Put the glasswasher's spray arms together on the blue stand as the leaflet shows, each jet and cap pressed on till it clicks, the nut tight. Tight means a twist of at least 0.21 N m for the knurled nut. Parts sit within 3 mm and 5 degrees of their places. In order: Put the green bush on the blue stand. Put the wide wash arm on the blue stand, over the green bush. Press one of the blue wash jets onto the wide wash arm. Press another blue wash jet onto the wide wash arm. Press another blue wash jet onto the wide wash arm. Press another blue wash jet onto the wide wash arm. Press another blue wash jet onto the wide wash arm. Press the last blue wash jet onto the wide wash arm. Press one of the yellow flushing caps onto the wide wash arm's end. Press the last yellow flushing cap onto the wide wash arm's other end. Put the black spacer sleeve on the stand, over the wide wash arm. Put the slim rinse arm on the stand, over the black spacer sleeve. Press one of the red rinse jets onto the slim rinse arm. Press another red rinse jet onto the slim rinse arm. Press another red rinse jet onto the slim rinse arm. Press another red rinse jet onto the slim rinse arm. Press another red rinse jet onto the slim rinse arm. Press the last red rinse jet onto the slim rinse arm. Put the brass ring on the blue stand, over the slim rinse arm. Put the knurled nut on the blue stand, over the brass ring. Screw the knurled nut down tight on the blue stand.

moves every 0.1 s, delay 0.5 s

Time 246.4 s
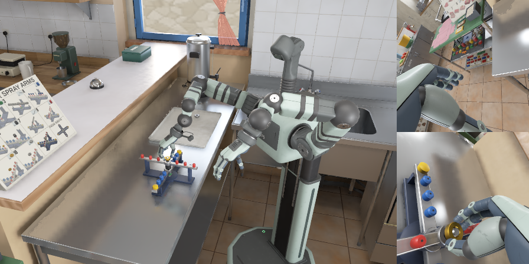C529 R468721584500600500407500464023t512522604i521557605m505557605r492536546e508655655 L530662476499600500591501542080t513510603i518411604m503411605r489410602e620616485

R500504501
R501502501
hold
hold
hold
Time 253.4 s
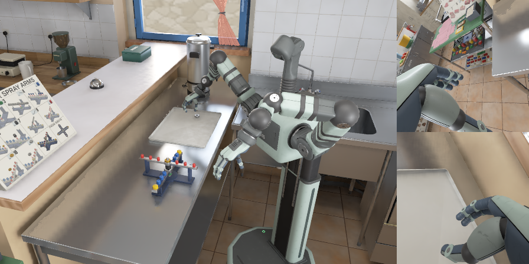C529 R495716708500600500400500494041t512512605i520566605m506566606r492534555e532625665 L530662476499600500591501542080t513510603i518411604m503411605r489410602e620616485

R510521545501504501500e516548530
R509522537501503501500e518549526
R506521525501502500500e515543518
R503519514501502500500e509532510
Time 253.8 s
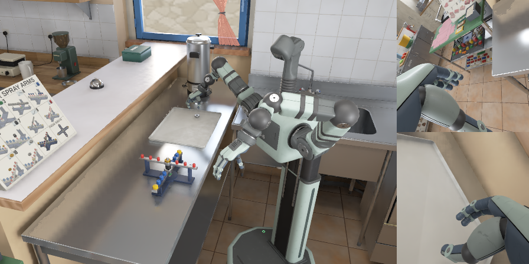C529 R501723734500600500400500500041t512512605i520566605m506566606r492534555e537643685 L529662476499600500591501542080t513510603i518411604m503411605r489410602e620617485

R502513506
hold
hold
hold
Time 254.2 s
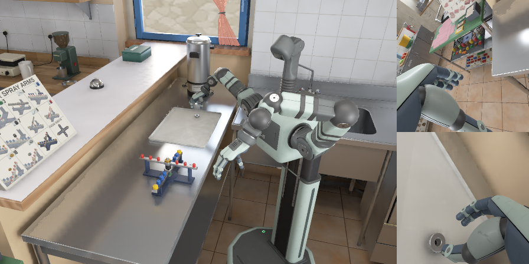C529 R505733749500600500400500505041t512512605i520566605m506566606r492534555e544662696 L529662476499600500591501542080t513510603i518411604m503411605r489410602e620616485

hold
hold
hold
hold
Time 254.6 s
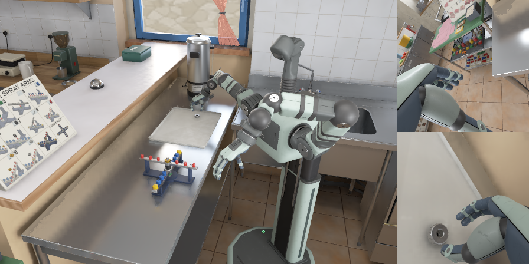C529 R505736750500600500400500506041t512512605i520566605m506566606r492534555e546667697 L529662476499600500591501542080t513510603i518411604m503411605r489410602e620616485

hold
R501507495500499501500
R500515493500498501500
R500519495e496511499
R501517498t500503500i500498500m500498500
R502514499t500506500i500495500m500495500
R501510499500500500500m500495500
